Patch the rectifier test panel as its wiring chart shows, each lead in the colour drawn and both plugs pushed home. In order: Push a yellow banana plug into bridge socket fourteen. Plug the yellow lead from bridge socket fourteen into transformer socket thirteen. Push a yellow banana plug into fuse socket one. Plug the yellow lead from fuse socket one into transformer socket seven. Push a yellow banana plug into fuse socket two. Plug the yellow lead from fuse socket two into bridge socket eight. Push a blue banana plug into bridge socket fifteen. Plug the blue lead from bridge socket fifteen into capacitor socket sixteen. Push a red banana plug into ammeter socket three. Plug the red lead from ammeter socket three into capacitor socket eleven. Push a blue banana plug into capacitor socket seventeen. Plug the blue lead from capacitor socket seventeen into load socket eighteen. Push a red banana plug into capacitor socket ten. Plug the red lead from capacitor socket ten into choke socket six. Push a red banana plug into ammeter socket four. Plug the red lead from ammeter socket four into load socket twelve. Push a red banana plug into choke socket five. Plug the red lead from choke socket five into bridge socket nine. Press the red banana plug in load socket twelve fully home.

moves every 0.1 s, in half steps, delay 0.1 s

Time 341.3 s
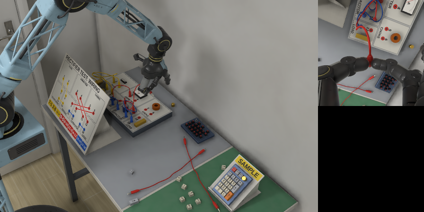C541 R492780605480597512556502583003t500484658i530602673m500510661r470602673e435637546

R500520525527490532500t500517488i500498501m500474481r500498501
R501532522527490532500
R502540518527492532500t500518488i500498501m500473480r500498501
R502542518530492531500
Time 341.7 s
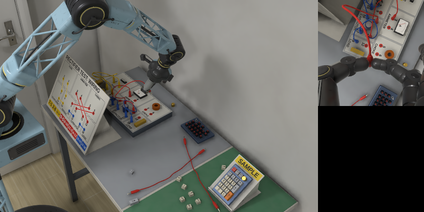C541 R491785610459587526550498587003t500484658i530600674m500510661r470600674e449650539

R503546516530492531500t500519487i500497501m500471479r500497501
R503552516530494531500
R502560518528496530500t500519486i500497501m500470477r500498501
R501568517526498530500
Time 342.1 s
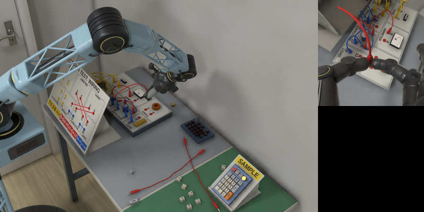C541 R491794614440571539547491588003t500484658i530596675m500510661r470597675e465670532

R499576515522498529500t500520486i500498501r500498501
R500580513519498525500
R501576511514500520500t500518487m500472479r500498501
R500568506509502511500t500515489i500496502m500476483r500496502
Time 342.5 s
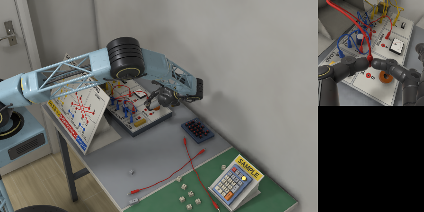C541 R491809617429554545547488587003t500484658i530595676m500511661r470595676e475694530

R499560504t500512492i500493503m500481488r500493503
R499544502502500501500t500511493i500496502m500484490r500496502
R500522500t500510493i500500501m500485491r500500501
R500506500i500503499r500503499
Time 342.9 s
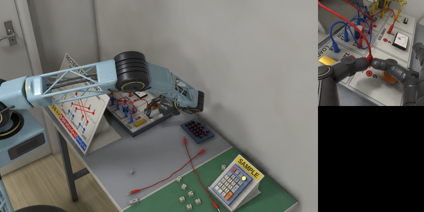C541 R491818617428551547547487587003t500484658i530591678m500511661r470591678e478703530

Ri500503499
hold
hold
R505504497501500503500i500501499r500502499
R510508495504500506500
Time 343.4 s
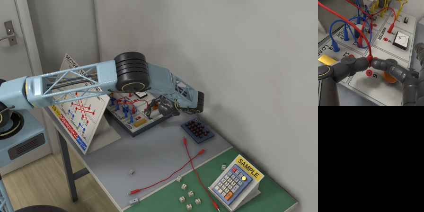C541 R491818617428551547548487587003t500484658i530593677m500511661r470593677e478703530

R513512494506500506500
R511510493506500506500
R505508497
R503510499
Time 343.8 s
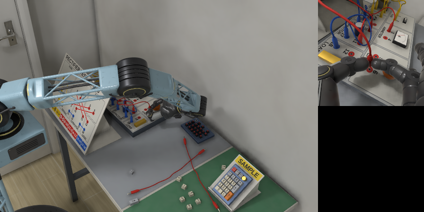C541 R494820616426546549548486587003t500484658i530594676m500511661r470594676e479709529

R500510500
R500508500
R500504500
hold
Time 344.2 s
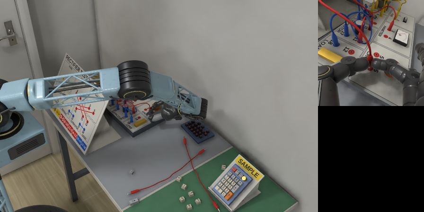C541 R494822616426546549548486587003t500484658i530594676m500511661r470594676e480711529

hold
Rt500512492i500501500m500482489
Rt500514490m500479486
R501500503496500492500t500516489m500475483
R502500507491502482500t500518487m500473480
R503498509486504472500i500499500
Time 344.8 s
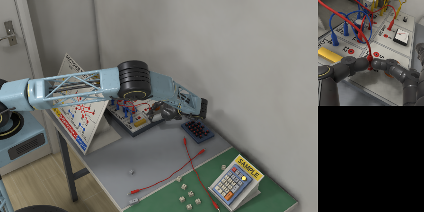C541 R494822617427549548548486587003t500484658i530595676m500511662r470594676e479707530

R502498507484506467500
R501498504484506465500t500519486m500470476
R499498502484506465500m500469476
R500498500484506467500
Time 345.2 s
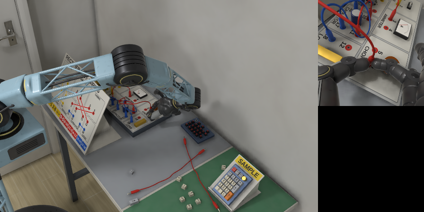C541 R494822618441568545548485586003t500485657i530594676m500511662r470594676e474690533

R500498500484506467500t500518487
R500500500484506465500
R500500500484506465500
R499498502488504473500
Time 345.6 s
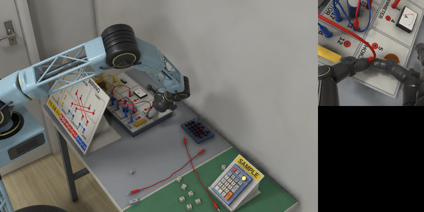C541 R494823617461583538548483586003t500485657i530594676m500511662r470594676e467675539

hold
Rt500510495m500482489
R503500499t500501500m500499500
Rt500499500m500501500
